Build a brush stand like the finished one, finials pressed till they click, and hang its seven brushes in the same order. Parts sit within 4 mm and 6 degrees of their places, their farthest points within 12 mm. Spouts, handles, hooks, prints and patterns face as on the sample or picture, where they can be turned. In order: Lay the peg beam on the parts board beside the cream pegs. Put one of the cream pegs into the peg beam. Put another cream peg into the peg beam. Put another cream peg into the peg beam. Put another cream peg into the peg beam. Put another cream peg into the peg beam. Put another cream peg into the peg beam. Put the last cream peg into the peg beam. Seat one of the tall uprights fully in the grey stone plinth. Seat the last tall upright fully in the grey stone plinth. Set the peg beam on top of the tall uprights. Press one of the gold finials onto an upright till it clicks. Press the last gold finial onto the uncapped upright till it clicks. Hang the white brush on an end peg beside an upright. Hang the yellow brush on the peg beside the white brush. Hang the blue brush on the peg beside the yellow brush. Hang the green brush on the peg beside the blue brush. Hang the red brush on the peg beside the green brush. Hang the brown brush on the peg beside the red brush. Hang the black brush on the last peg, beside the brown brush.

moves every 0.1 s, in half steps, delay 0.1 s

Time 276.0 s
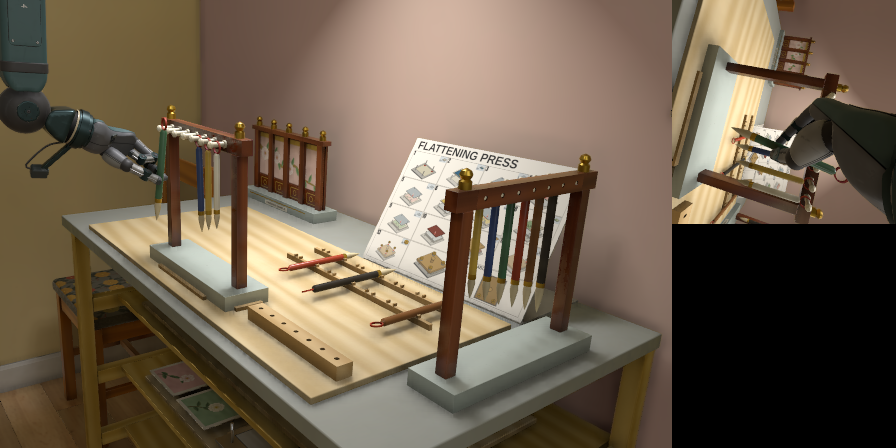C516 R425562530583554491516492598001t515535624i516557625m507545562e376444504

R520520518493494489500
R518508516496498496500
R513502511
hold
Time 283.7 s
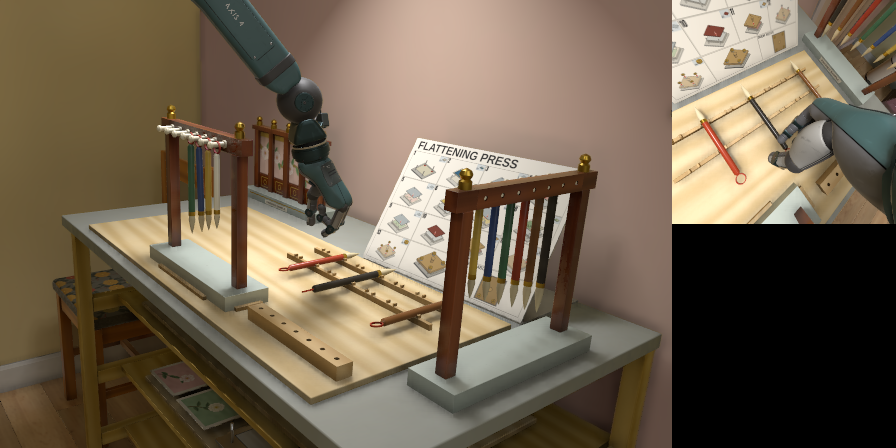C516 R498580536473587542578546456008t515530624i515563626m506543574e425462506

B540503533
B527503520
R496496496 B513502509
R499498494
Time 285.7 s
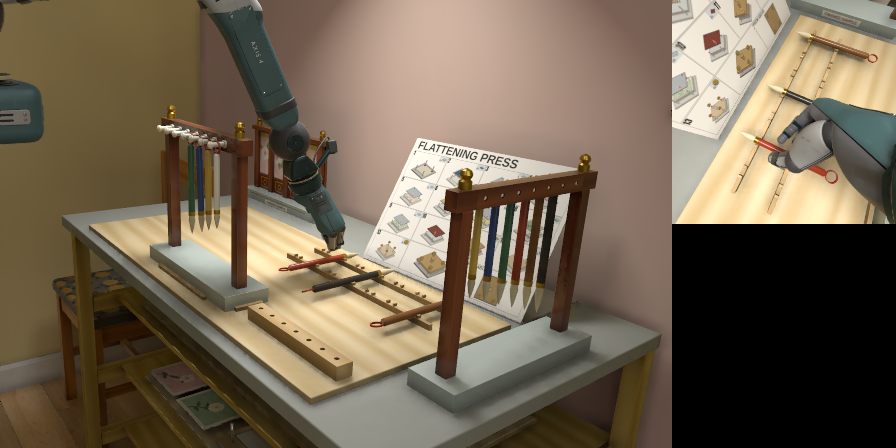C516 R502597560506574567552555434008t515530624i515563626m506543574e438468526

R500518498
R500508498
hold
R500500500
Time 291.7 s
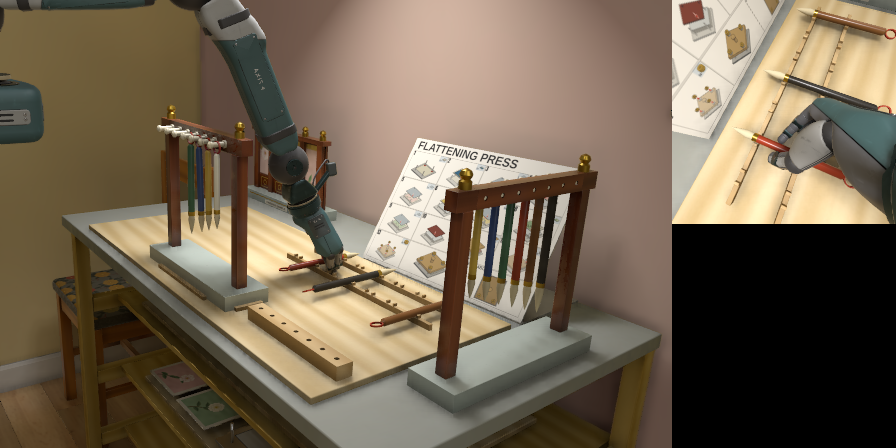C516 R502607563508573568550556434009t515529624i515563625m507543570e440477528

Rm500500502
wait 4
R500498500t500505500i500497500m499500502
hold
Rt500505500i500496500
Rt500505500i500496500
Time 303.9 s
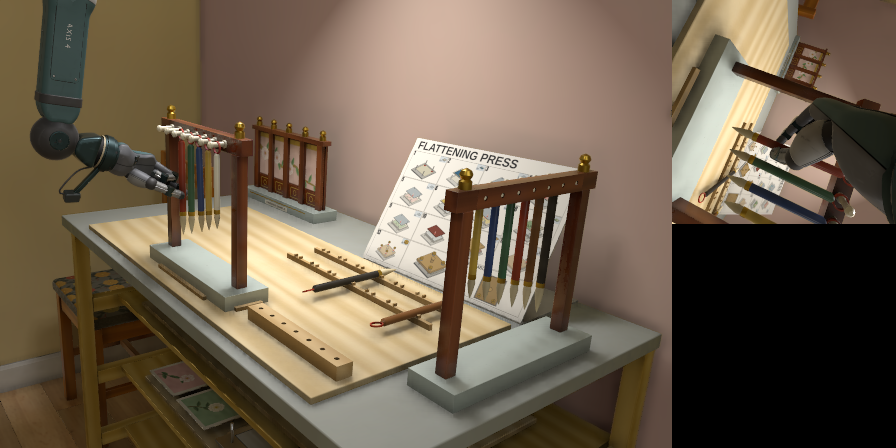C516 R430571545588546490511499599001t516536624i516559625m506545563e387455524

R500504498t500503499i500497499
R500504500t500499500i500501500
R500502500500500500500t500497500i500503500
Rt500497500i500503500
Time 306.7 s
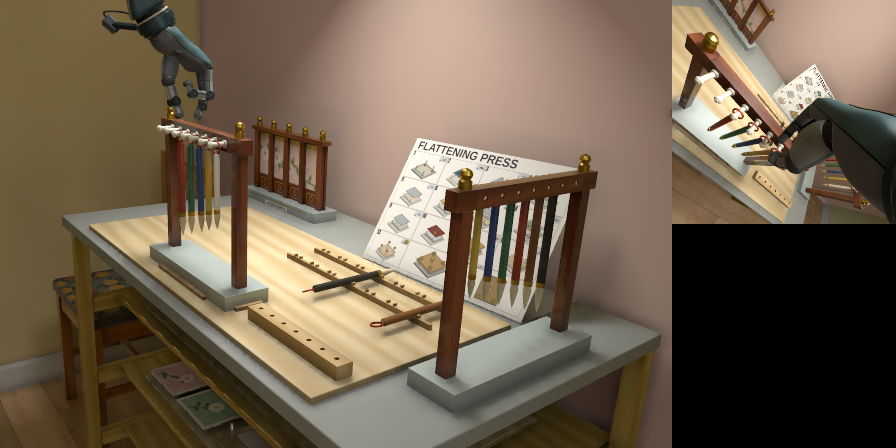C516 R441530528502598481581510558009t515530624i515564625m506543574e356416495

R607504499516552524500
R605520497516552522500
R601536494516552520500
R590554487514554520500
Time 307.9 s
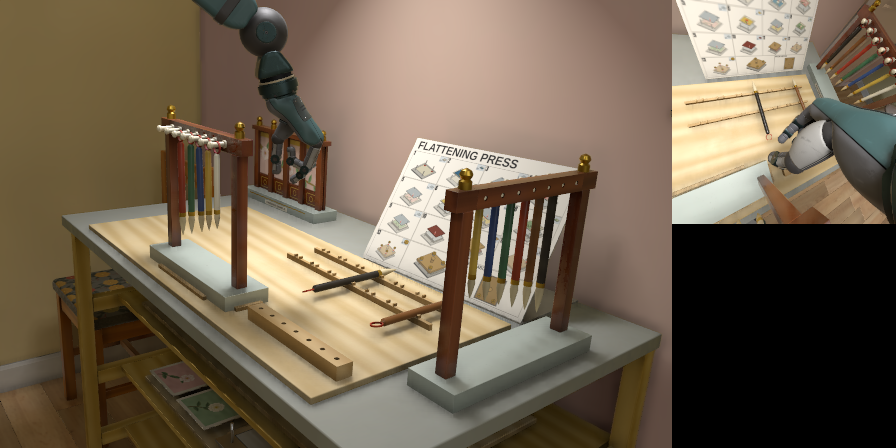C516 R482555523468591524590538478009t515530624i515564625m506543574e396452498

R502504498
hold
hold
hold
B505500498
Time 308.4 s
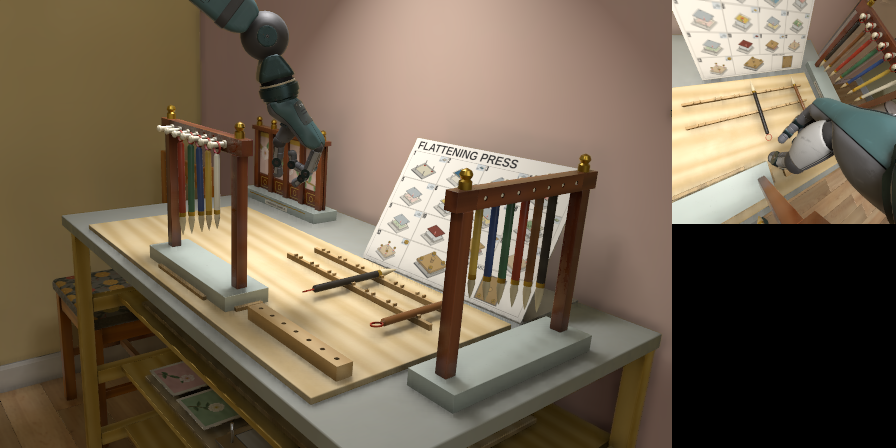C516 R482556523468591525590538476009t515530624i515564625m506543574e397453497

B516500493
B531500485
B545499478
R506504499 B555499473
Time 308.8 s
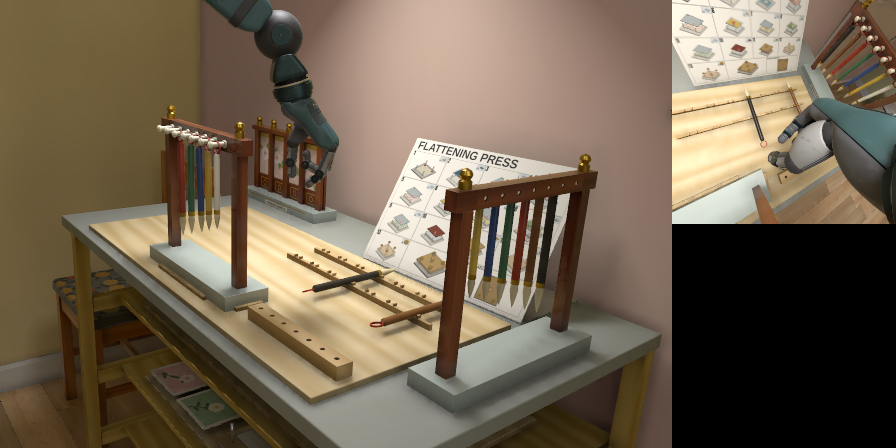C516 R491555520469591526589537474009t515530624i515564625m506543574e403453497

B560498471
B559498472
B553499475
B542499482
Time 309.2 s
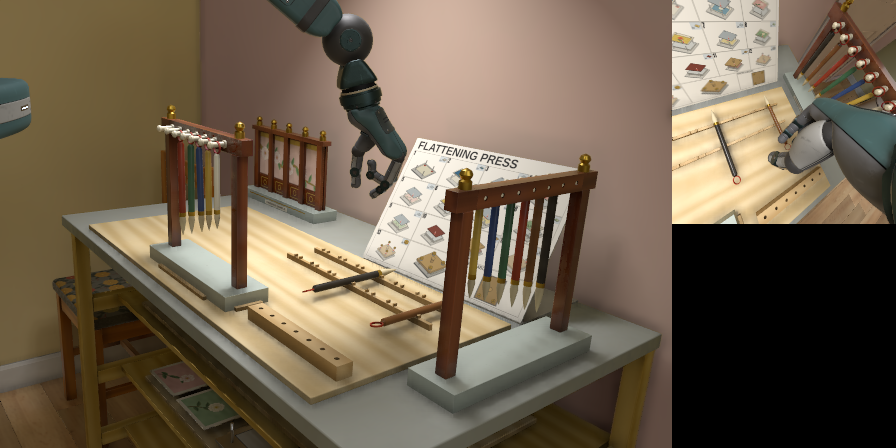C516 R519556508471591529586538467009t515530624i515564625m506543574e428453492

R496498502 B528500487
hold
hold
hold
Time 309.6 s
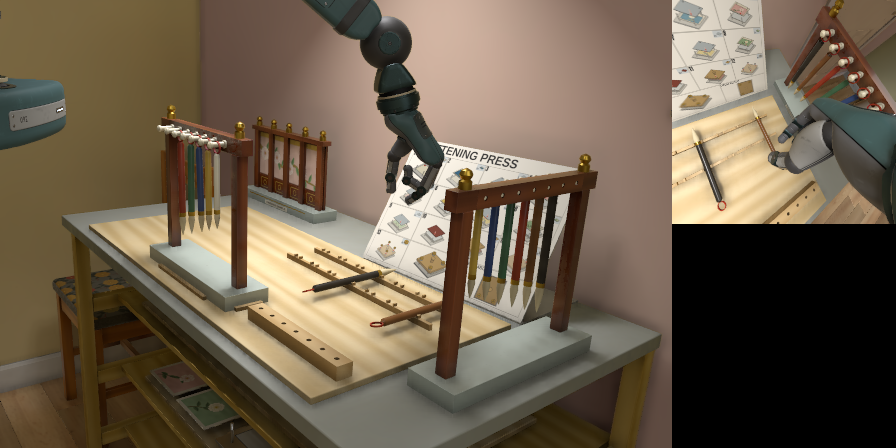C516 R529556503472591529585538464009t515530624i515564625m506543574e441453490

R498498500
hold
hold
hold
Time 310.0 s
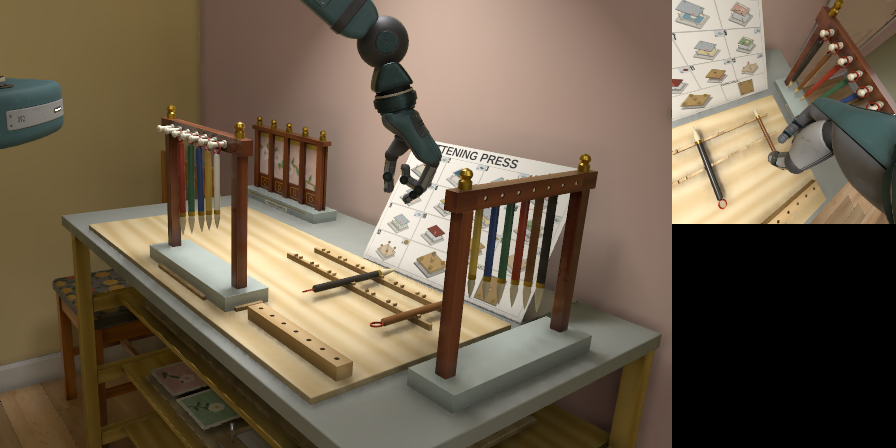C516 R529556503472591529585538464009t515530624i515564625m506543574e441453490

R500510496502504500500
R505528492502512500500
R509552487506522503500
R512570481508530503500
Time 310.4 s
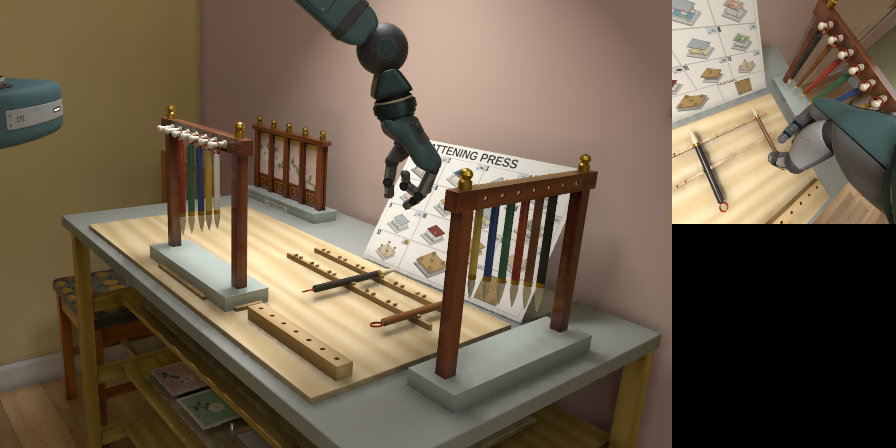C516 R529560503473591532583539460009t515530624i515564625m506543574e441454489

R515588475510536503500
R517600472510540503500
R517604472510542503500
R515598473510540503500
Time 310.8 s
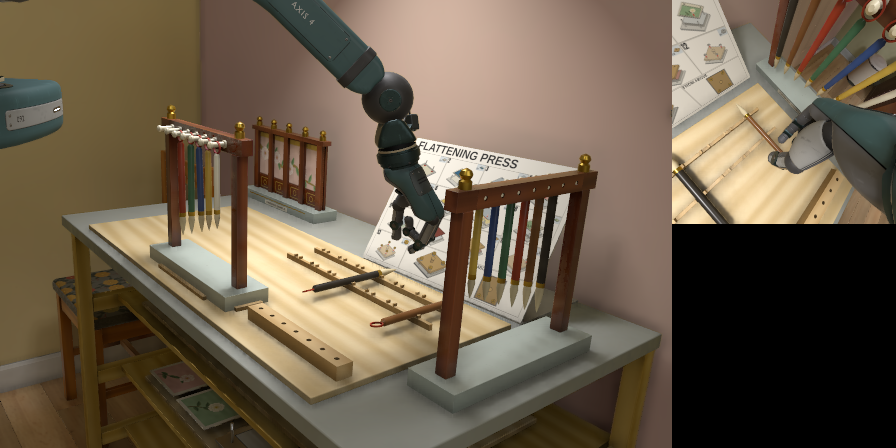C516 R533578498481588544569544442009t515530624i515564625m506543574e447467487

R512586477508534503500
R510574481506528501500
R507558489504518500500
R503542494502510500500
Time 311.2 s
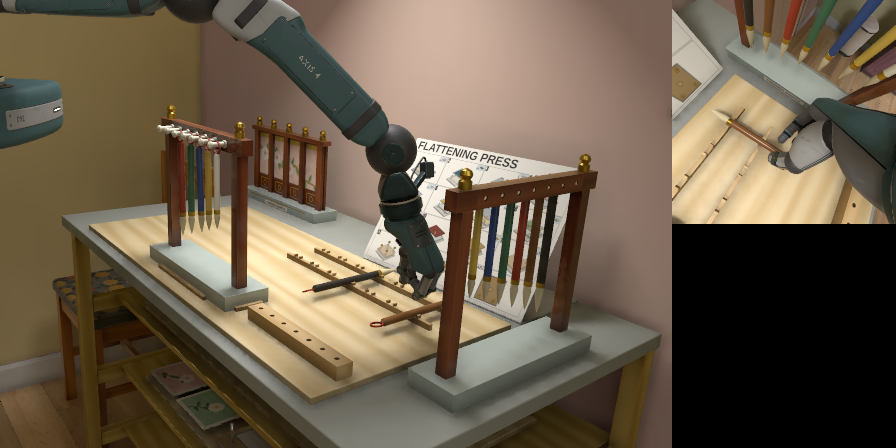C516 R535595494490585552553549431009t515530624i515564625m506543574e451483485

R500524498
R500514498
hold
R500504500
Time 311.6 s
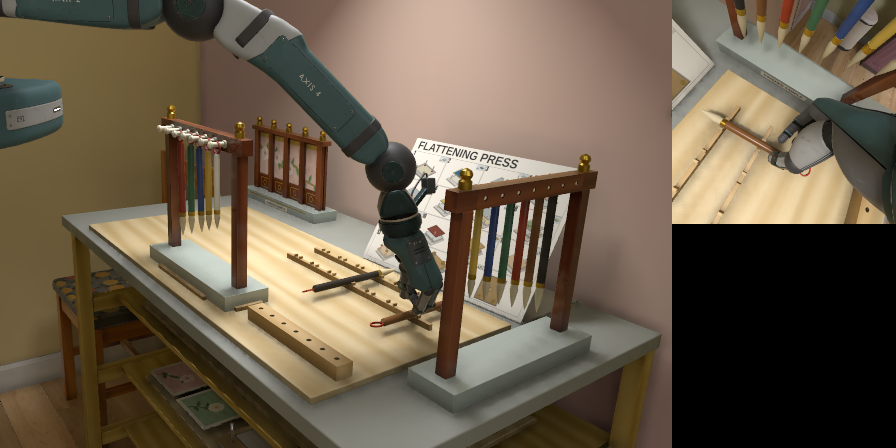C516 R536600494491584553551549430009t515530624i515564625m506543574e451489485

hold
hold
hold
R500514502500498500500
R499528506
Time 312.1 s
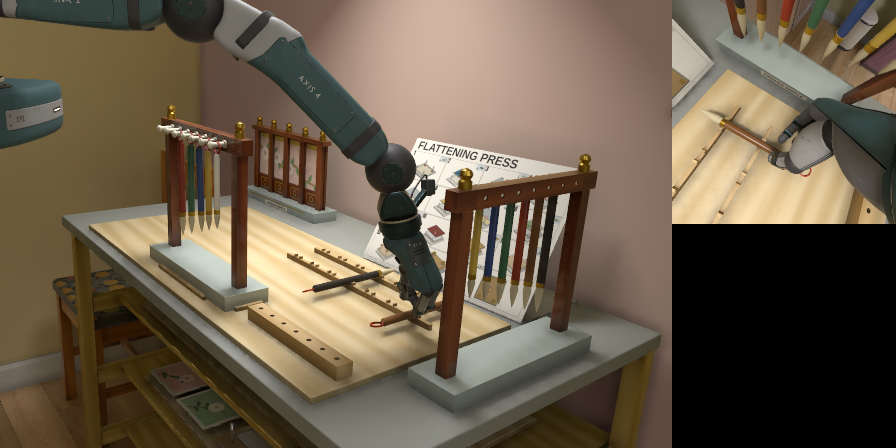C516 R536600494491584553551549430009t515530624i515564625m506543574e451490485

R497530510500498500500
R499520510
R499512508500498498500
Rt500504500i501496500
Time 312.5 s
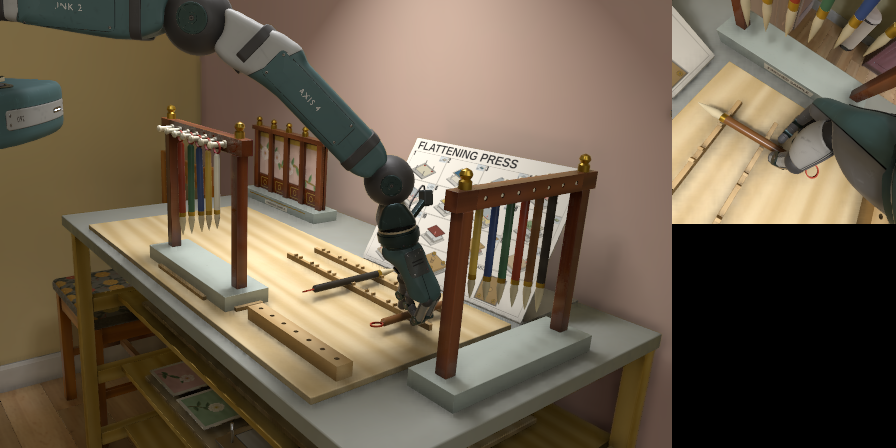C516 R536606496491584553552549430009t515530624i515564625m506543574e452494486

R498504502
Ri500496500
Rt500504500i500496500
Ri500496500
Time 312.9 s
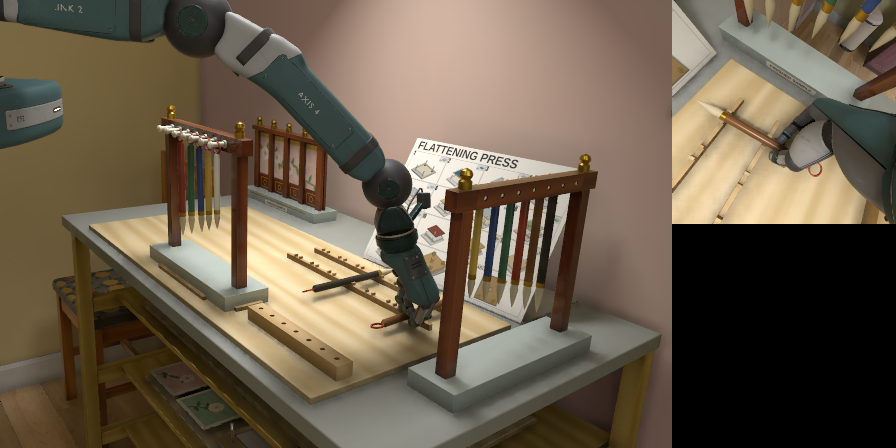C516 R535607496491585553553549431004t516533624i516561625m506543574e452495486

Rt500501500i500499500
Rt500505498i501495498m500500498
Rt501509496i502490496m500500497
Rt501511496i502489496m500500497
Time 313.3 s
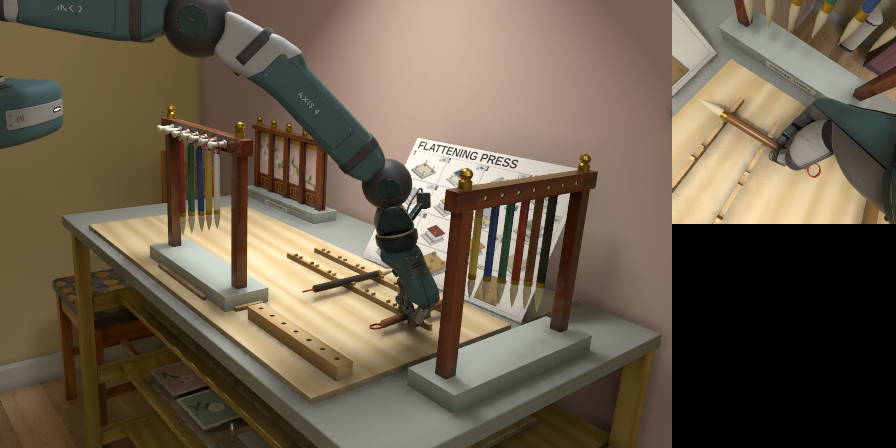C516 R535607496491585553553549431002t515534624i516559626m506543574e452495486

R500498500m500500497
R500484500m500500497
R500466502m500500497
R493436505498494498500m500500497
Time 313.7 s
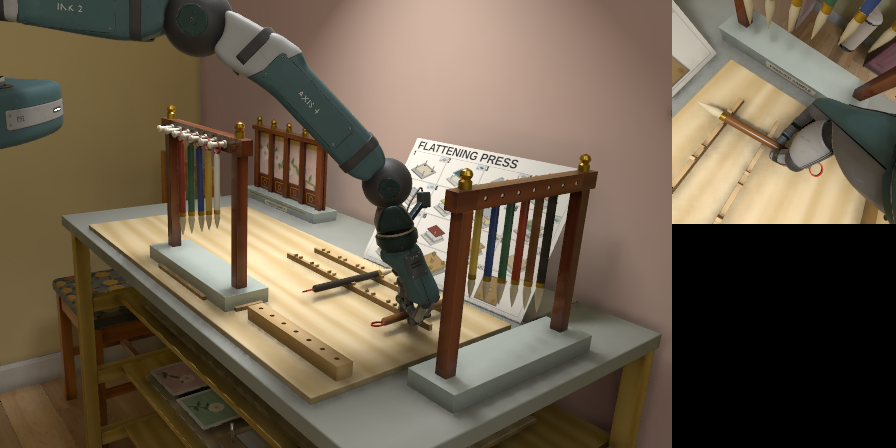C516 R535606496491585553553549431001t516535624i516558625m506544570e452494486

R485410511496488496500
R474392519495478491500m500500497
R463388528493470487500
R454388534491466485500m500500497
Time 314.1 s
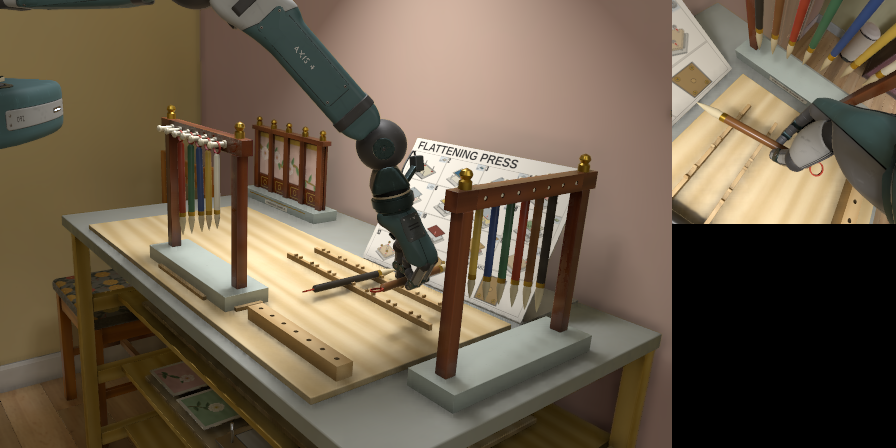C516 R532589498490586550561545435001t516535624i516558625m507544567e449475487

R452390537489464485500
R450392539490462483500
R450394539488460483500m500501498
R448396541486460482500
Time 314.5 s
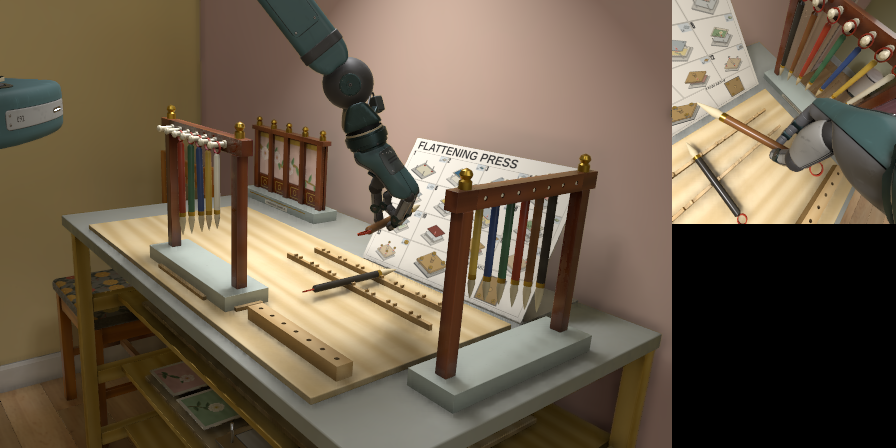C516 R523566505489590541580532450001t516535624i516558625m507544564e439450490

R448398541486460482500
R447398543486460482500
R447400543484458482500
R445406543482458480500
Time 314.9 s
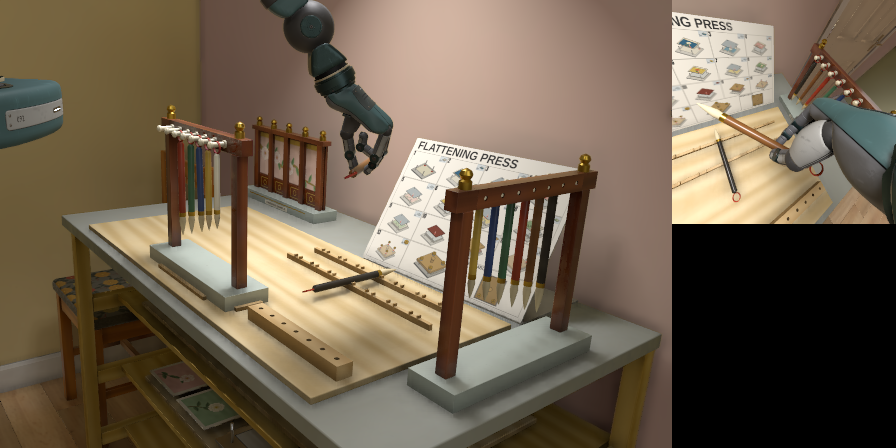C516 R512545512492595529595516473002t516535624i516558625m507545563e423431492

R446412541482458480500
R448424537484462482500
R457440532484466484500
R468460523487474487500
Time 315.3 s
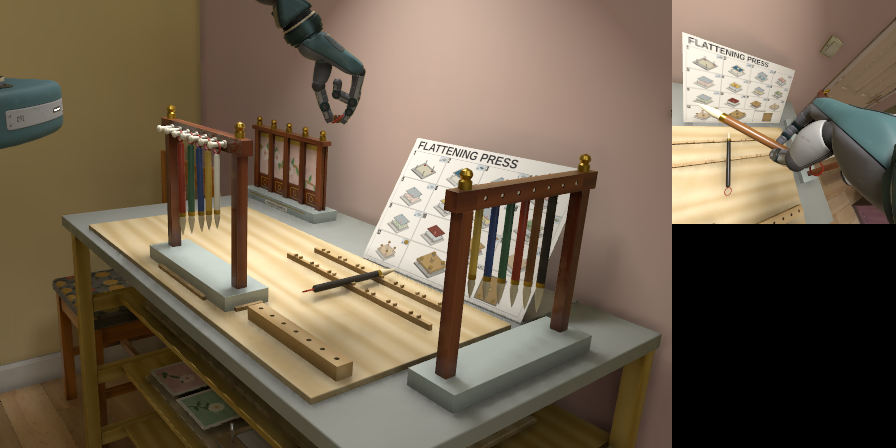C516 R501527519500599515600500501002t516535624i516558625m507545563e406419493

R476474518491482491500
R485486513494488495500
R491494507496494498500
R496498504498496498500
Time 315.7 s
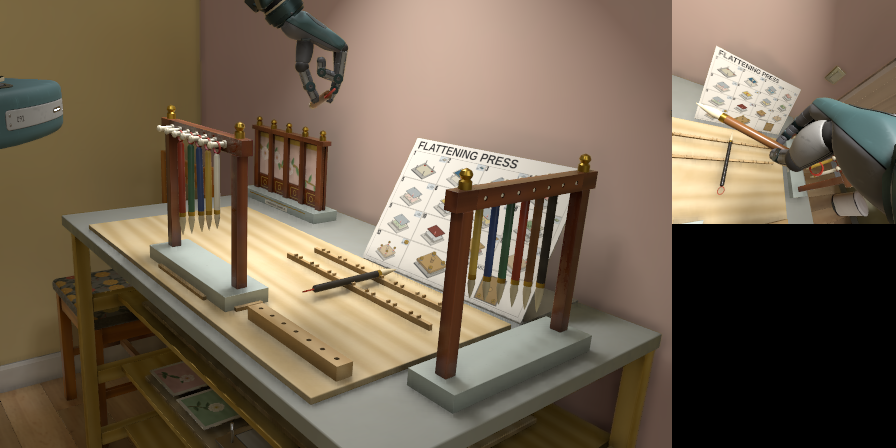C516 R496521522506600508598493516002t516535624i516558625m507545563e398416493

hold
hold
hold
B497500500
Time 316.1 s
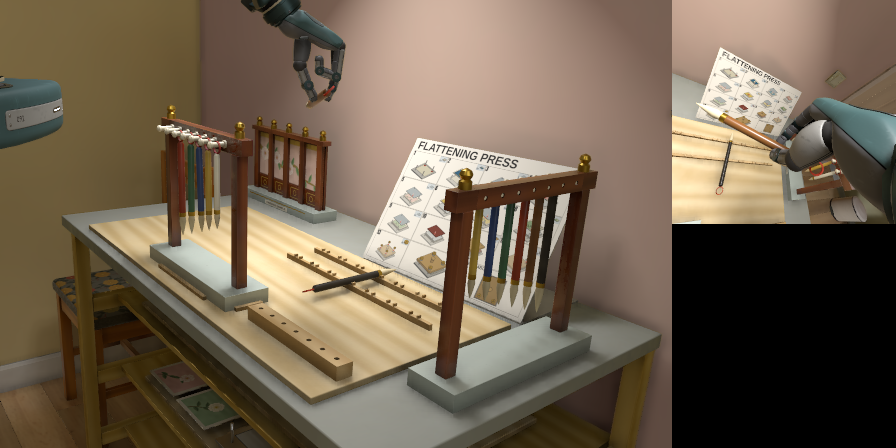C516 R495520522507600507598492518002t516535624i516558625m507545563e397415493

B487500500
R498498500 B473500501
B459500503
B448499505
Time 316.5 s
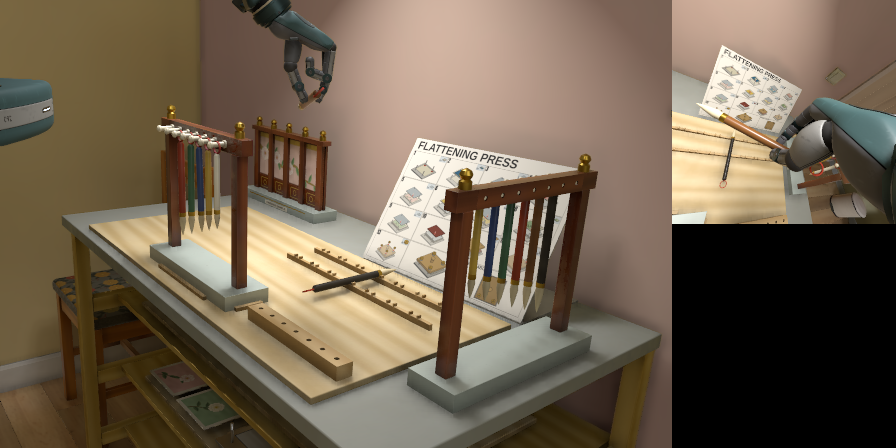C516 R489521521506600507598493517002t516535624i516558625m507545563e392415492

B440499504
B436499503
B437499501
B441499501
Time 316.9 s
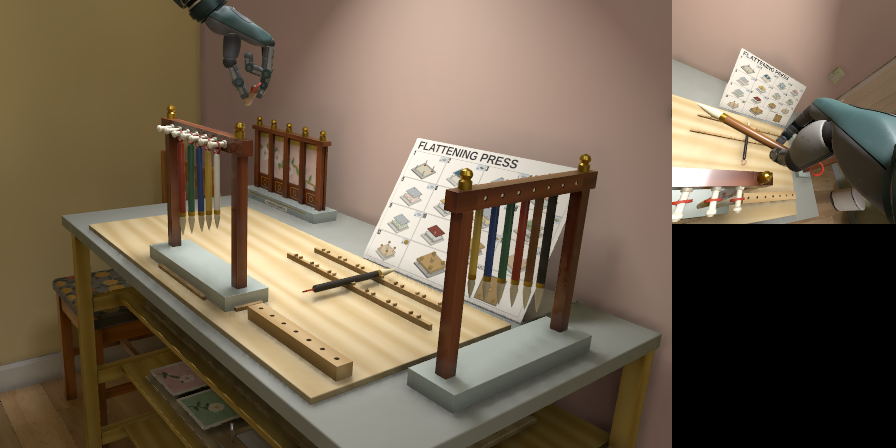C516 R463520521506600507598492518002t516535624i516558625m507545563e369415492

B448500499
B458500499
B472500500
Rt502511497 B487500501
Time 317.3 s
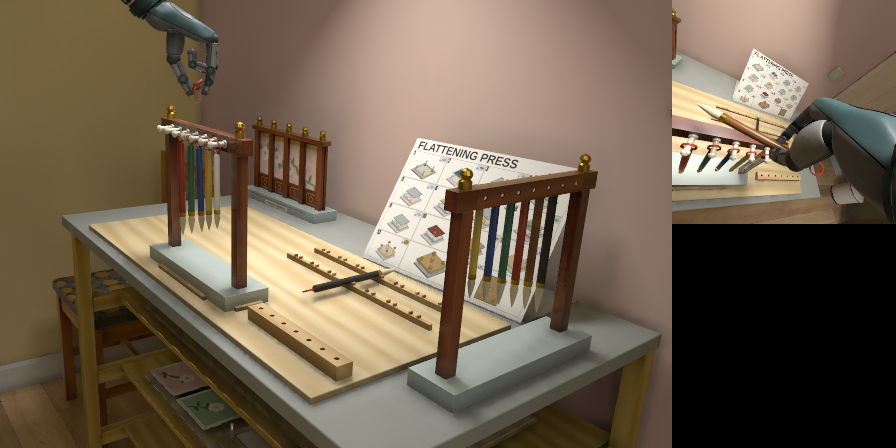C516 R442520520507600507598492518002t516535624i516558625m507545563e347415491

hold
hold
hold
hold
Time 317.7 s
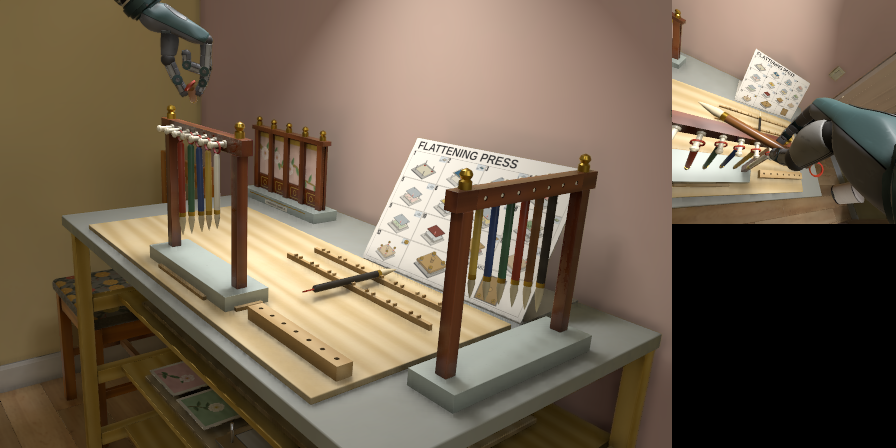C516 R441520521506600507598493518001t516535624i516558625m507545563e343415491

hold
hold
hold
hold
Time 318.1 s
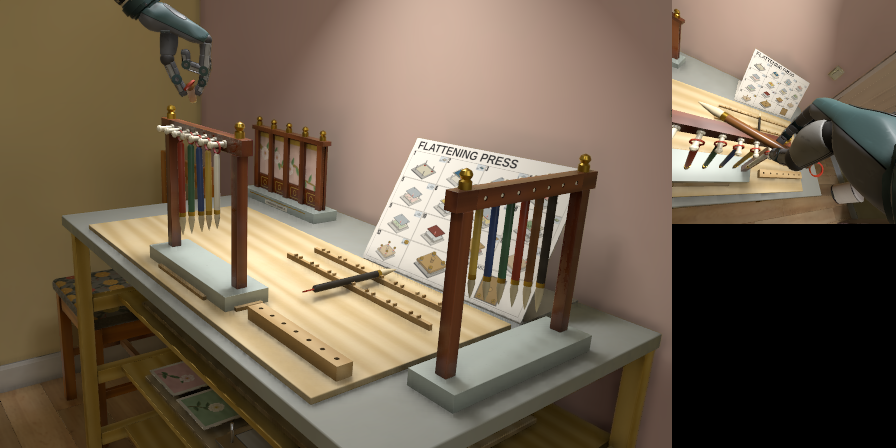C516 R441520520506600507598492518001t516535624i516558625m507545563e343415491

R490498501496494498500
R478496504492486495500
R457494510485476490500
R442496514480466484500
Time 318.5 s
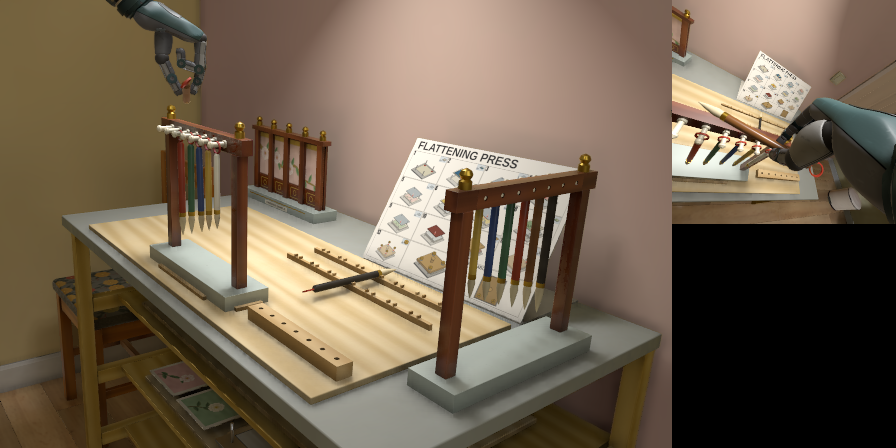C516 R438520521509600504597491524001t516535624i516558625m507545563e342415490

R440510520474458477500
R445526525470454475500
R457542530471452471500
R465552533471454467500
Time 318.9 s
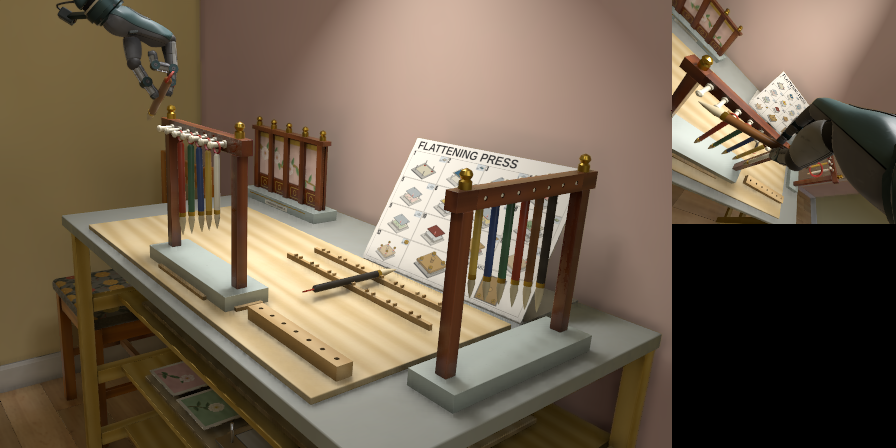C516 R427523524526596490582483554001t516535624i516558625m507545563e334412490

R468560533471456465500
R472564533472458463500
R474566534474460461500
R474566536474462459500
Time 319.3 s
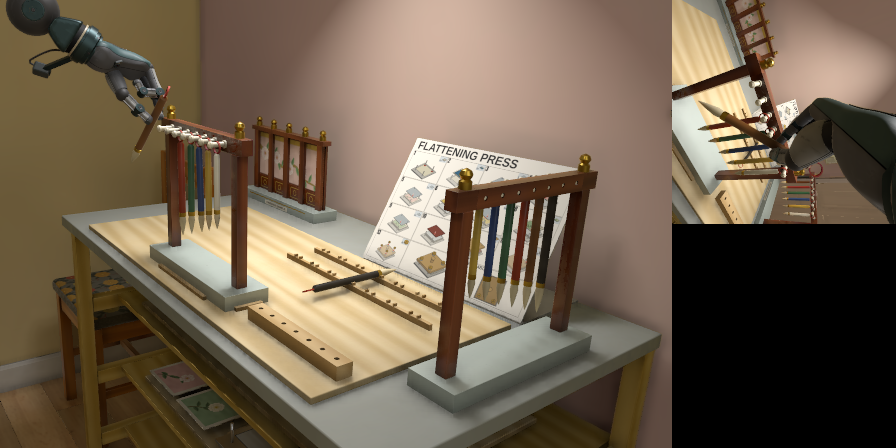C516 R422535530554582483556479580001t516535624i516558625m507545563e342416496

R474566534472464457500
R474568534472466457500
R474568534472468455500
R476564534475470453500
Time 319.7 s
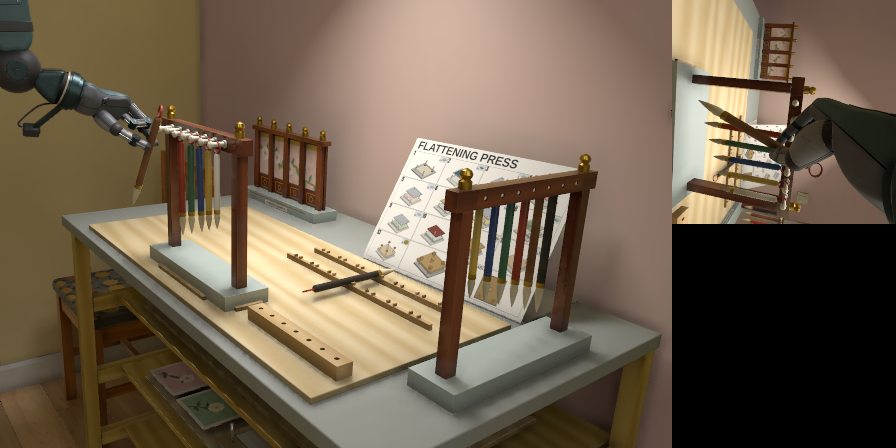C516 R418548537580559486528484595001t516535624i516558625m507545563e359428509

R481556532478476458500
R489548531482480464500
R503532530487486474500
R515518526491492485500
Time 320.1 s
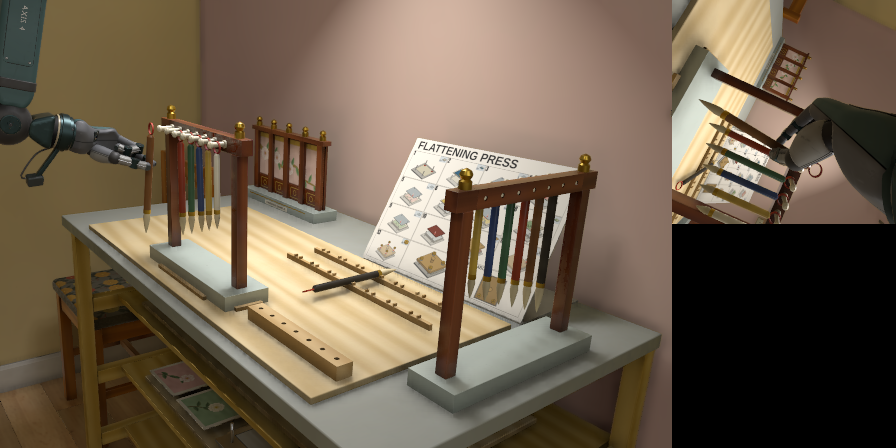C516 R415558544594532493509495599001t516535624i516558625m507545563e372449523

R518506520
R513502511
R505498507
R502500502
